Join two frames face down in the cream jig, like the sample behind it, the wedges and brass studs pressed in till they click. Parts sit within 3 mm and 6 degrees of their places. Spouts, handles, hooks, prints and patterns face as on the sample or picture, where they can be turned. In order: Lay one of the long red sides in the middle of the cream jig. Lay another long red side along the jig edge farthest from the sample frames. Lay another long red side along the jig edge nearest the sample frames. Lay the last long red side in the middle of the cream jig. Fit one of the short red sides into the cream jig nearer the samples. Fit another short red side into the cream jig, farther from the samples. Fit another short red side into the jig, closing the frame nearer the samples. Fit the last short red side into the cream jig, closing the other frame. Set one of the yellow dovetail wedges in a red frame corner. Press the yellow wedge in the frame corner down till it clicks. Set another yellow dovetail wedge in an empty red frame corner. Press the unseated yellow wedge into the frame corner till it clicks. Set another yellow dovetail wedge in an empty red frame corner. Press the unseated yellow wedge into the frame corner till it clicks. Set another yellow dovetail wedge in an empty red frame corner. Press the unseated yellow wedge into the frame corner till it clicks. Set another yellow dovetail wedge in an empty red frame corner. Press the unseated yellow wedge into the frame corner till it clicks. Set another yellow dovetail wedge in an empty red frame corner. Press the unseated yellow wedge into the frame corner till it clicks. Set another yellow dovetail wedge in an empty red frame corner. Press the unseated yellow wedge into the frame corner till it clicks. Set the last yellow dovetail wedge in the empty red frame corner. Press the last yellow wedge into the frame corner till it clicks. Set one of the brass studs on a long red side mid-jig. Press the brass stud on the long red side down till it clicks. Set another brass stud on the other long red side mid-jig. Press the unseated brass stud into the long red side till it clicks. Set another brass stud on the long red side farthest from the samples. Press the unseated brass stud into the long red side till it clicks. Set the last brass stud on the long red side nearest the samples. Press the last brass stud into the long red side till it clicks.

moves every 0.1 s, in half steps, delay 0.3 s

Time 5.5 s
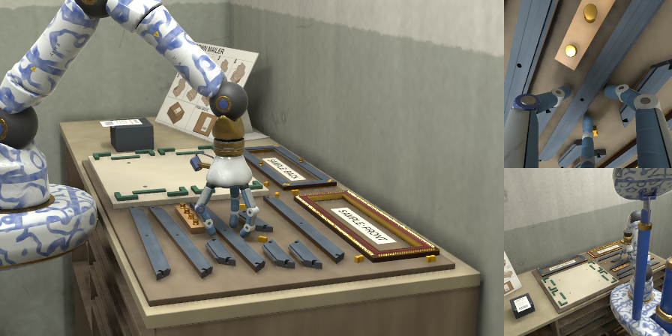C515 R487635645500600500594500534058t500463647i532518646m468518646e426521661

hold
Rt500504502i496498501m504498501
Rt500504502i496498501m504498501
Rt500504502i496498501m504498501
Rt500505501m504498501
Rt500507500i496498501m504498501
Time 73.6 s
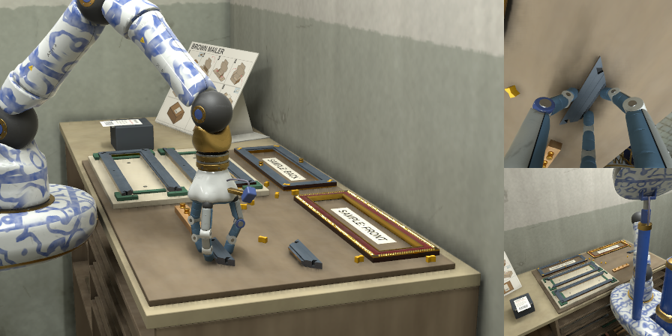C515 R481634616500600500405499470040t500474652i524515652m475516652e428524657

R498456509
R496460530500494500500
R492472559500486500500
R490486590500478500500
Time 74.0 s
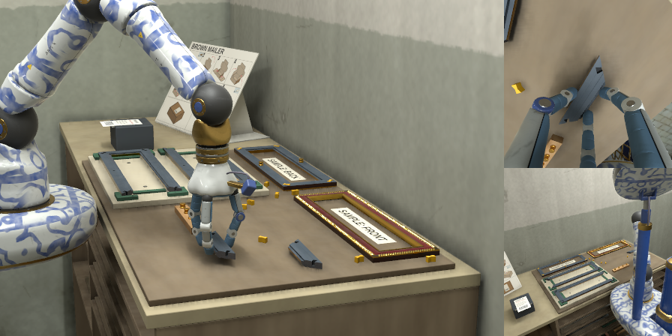C515 R480629617500600500405499470040t500473652i524514652m475514652e425521659

R485496615502472501500
R482500628502470501500
R483500632500470500500
R482500634502470501500
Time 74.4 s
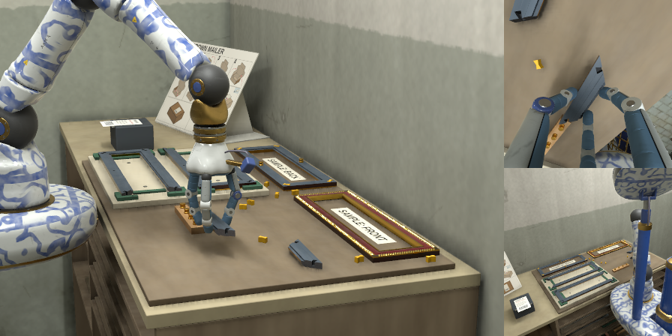C515 R479624632500600499409500458040t500473652i524514652m475514652e418515667

R482500631502470501500
R482500631502470501500
R482500634502468501500e483494527
R483500632502468501500
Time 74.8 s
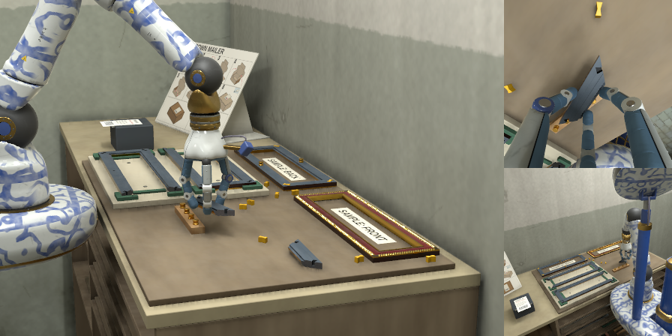C515 R475624661500600499421500439040t500473652i524514652m475514652e411511676

R485500631502470501500
R483500632502470501500
R483500632502470501500
R483498632503468500500
